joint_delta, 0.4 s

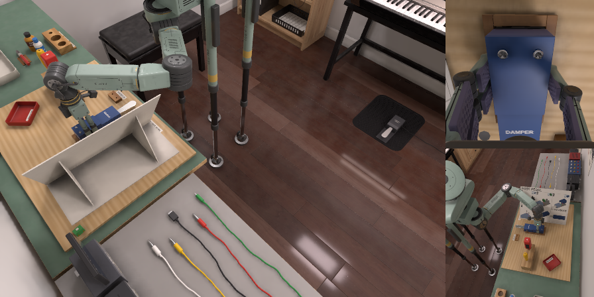R joints -66 100 83 106 78 94 140, 696 99 55, 0 0 -100, -1 -100 0, 57. Torso joints 563. Base. Camera 833 966 941, -40 -41 -82, -72 70 -1

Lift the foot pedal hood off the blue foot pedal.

R503510488490488510505491 B500500500
